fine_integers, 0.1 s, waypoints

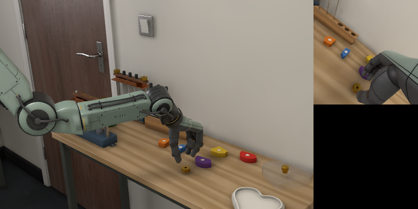R 709 -129 66, 0 0 -100, 99 17 0, 40, tips 19 26 148, 31 86 150, 8 85 150, -14 48 80. Base. Camera -97 -1155 749, 53 77 -36, 81 -58 -5
70855,-12888,6642,20201,24039,44,4015,1930,2636,14843,3075,8587,14999,837,8534,14952,-1363,4815,7951,0,0,0

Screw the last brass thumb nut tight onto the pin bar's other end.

71101,-12783,4063,20197,24038,43,4016,1938,2637,14844,3065,8606,14986,835,8539,14948,-1368,4846,7894,3,-1,2
